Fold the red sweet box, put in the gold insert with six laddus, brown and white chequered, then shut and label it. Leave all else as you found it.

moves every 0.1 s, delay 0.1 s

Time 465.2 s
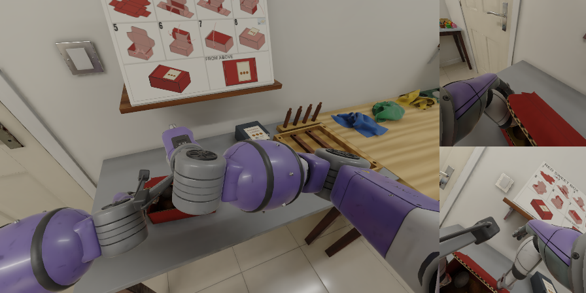C542 R467577325483588544467453582096t516493624i524605624m507606625r490540566e554568303 L443609314526578556596483479031t515476625i523431626m506431625r490459563e390568246 E485542

Rt499495498 L500499500
L499497498
L499494496
Rt499497499 L499494493
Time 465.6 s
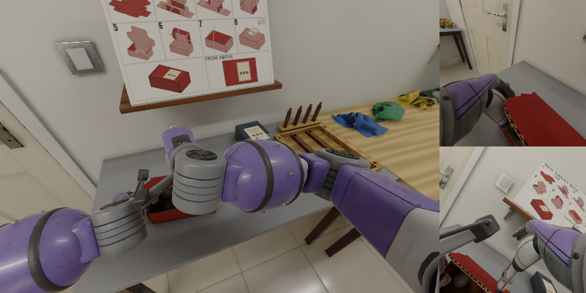C542 R467577325483588544467453582096t515490623i524605624m507606625r490540566e554568303 L442608313526579556596483480031t515476625i523431625m506431625r490460566e390568246 E485542

L499496489
Rt500496499 L499498485
L500499482
L500500481e495499492
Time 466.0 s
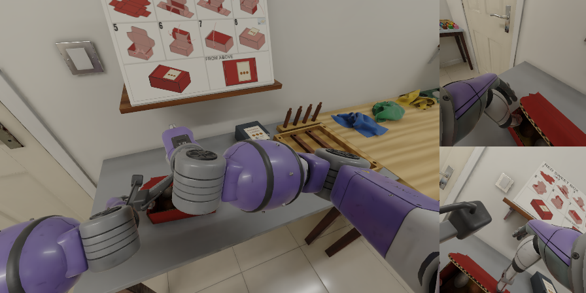C542 R467577325483588544467453582096t515489623i524605624m507606625r490540566e554568303 L442607308526578556596483479031t515476625i523431625m506431625r490460566e388568244 E485542

Rt499497499 L492500485e490494488
Rt499497499 L477499491e482486478
L467498494e478480470
L464497495e479478468
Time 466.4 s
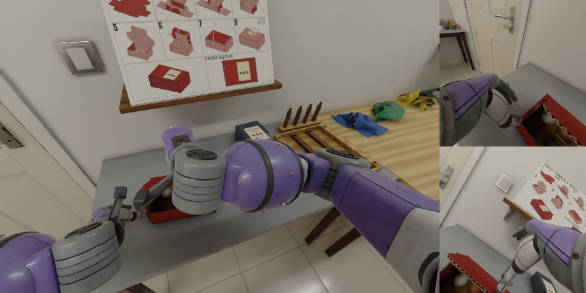C542 R467577325483588544467453582096t515488623i524605624m507606625r490540566e554568303 L436607302526578557596483480031t515476625i523431625m506431625r490460566e384565238 E485542

L473498496
L488499498
Rt500498499
Rt500497498 L500500501
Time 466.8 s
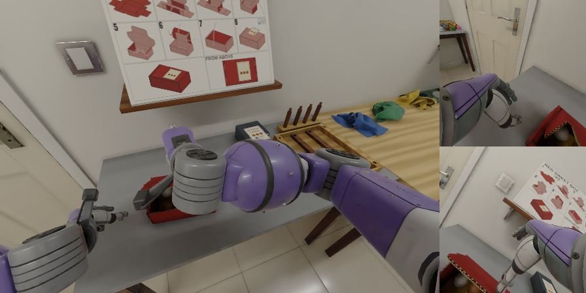C542 R467577325483588544467453582096t515487622i524605624m507606625r490540566e554568303 L427606301526578556596483479031t515476625i523431625m506431625r490460566e378558228 E485542

Rt500496498
R500503497 L499500502500504502500t500505500i500495500m500495500
R501507494500501500500t501498499 L497501505501511504500t500510500i500489500m500489500
R502512490 L495501507501516506500t500515500i500484500m500484500
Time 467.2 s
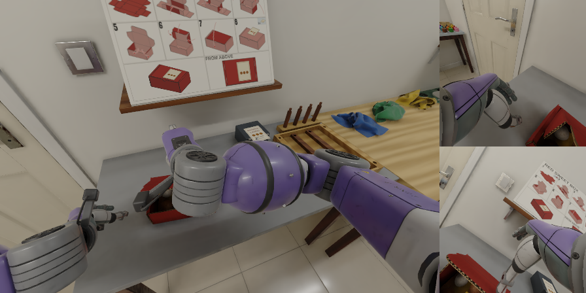C542 R467578324483588544467453582096t514486621i524605624m507606625r490540566e554569303 L426606302527579555596485475035t515478625i523428625m506428625r490460566e377558227 E485542

R503518486500501500500 L494501507501517507500t500517500i500483500m500483500
R503521485 L495501507501517507500t500518500i500483500m500483500
R502518489 L495501507501517507500t500518500i500483500m500483500
R502517491e503506495 L494500508502518507500t500516498m500484499
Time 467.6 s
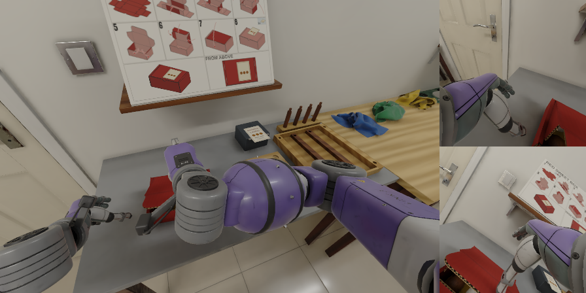C542 R468586318483588544468453582096t515486621i524605624m507606625r490540566e554575299 L424606305532582548586496449084t515502625i524403626m506404626r490460566e375553221 E485542

R502517492e503505496 L495501508501518507500i500492498
R501517492 L495501508501517507500m500495500
R501517493 L495501508501517507500i500497499
R501517494 L495500508501517507500
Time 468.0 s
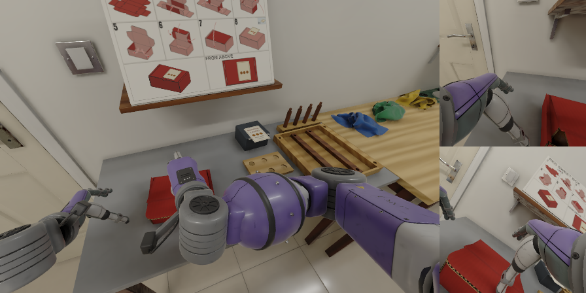C542 R469592315484588544468453582096t515486621i524605624m507606625r490540566e555576298 L422607308535584541571505430096t515512623i523398626m506393625r490460566e374550218 E485542

R501517495 L495500507501517506500
R501520495 L495501508502517506500e498490498
R501525496 L496501508501517507500e498491500
R500514499 L495500508501517507500
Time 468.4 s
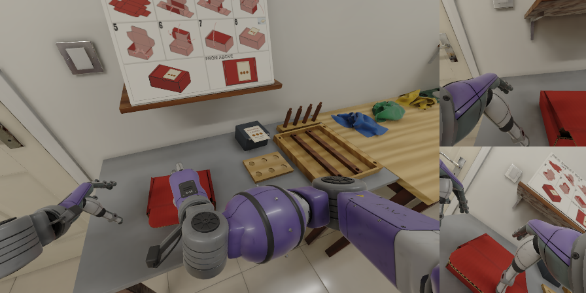C542 R470600313484588544468453582096t515486621i524605624m507606625r490540566e557580295 L420608311536587534550512414096t515512623i524394624m506393626r490460566e373547216 E485542

R500490502 L495501508501517507500
R499479502500496499500 L496501508501517507500
R498488499500489496500t500501500e508484510 L496501508501517507500
R498498497499484493500t500501501 L496501508501517507500
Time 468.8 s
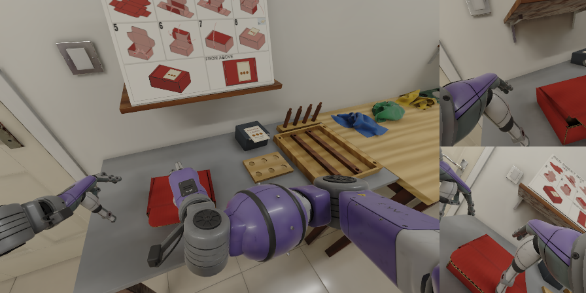C542 R469598313483589543464454581096t515485621i524605624m507606625r490540566e558580295 L419608315534590526525518405096t515512623i524394624m506393626r490460566e372544217 E485542

R498501495499482493500t500502502 L496501508501517507500
R498501494499482493500t500502502 L497501508501518507500
R498501495499482493500 L497502509501518507500
R498501496499483494500 L497502509501516506500e502477522
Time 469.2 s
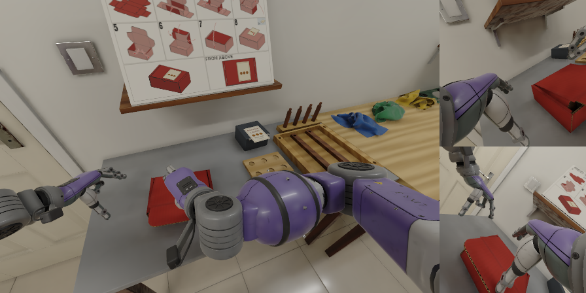C542 R468598311482591538439460568096t516488623i524605624m507606625r490540566e563573298 L417609318530593519497520402096t515512623i524394624m506393626r490460566e372540222 E485542

R499501496499487495500t499500500 L498501507501512505500e503475521
R499501497499489496500 L498500506501510505500e504478518
R498501497500490496500 L498502505500510504500e504493514
R498501497500487495500 L498503508500513505500
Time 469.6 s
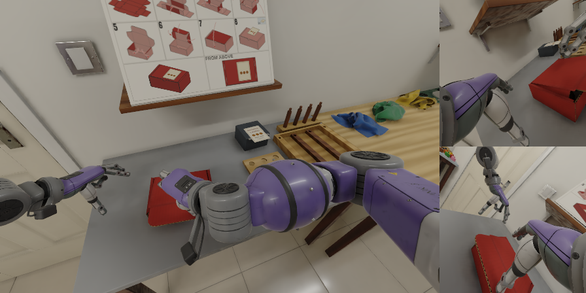C542 R467599309482593533424466555096t515488623i524605624m507606625r490540566e568567300 L416609321526595515478521405096t515512623i524394624m506393626r490460566e374531231 E485542

R498501495499484494500 L499504510501516506500
R498501495499482493500 L500505512501518506500
R498501495499482493500e502477509 L502505514502518506500
R498501495499482493500 L504507516502518505500
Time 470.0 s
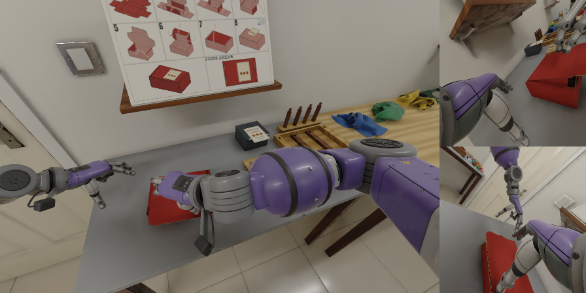C542 R467599307484594529410474535096t515488623i524605624m507606625r490540566e570561302 L415611325521597510455519413096t515512623i524394624m506393626r490460566e375539234 E485542

R497501495499482493500 L505509518502518505500
R497501495499482493500 L506510520501518505500
R497501495498482492500 L506510521501518506500
R497501495498483493500 L507510521502518505500e521509533
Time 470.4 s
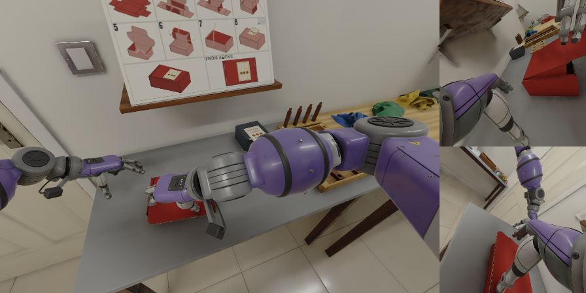C542 R465600304488597523401486507096t515488623i524605624m507606625r490540566e568549307 L418615334515599507429516431096t515512623i524394624m506393626r490460566e382547248 E485542

R497501495499482493500 L509510521502518505500
R498502495499482493500 L516508520501518505500
R497501494499482493500 L524507519501518504500
R498501494499483493500 L535505516501516503500
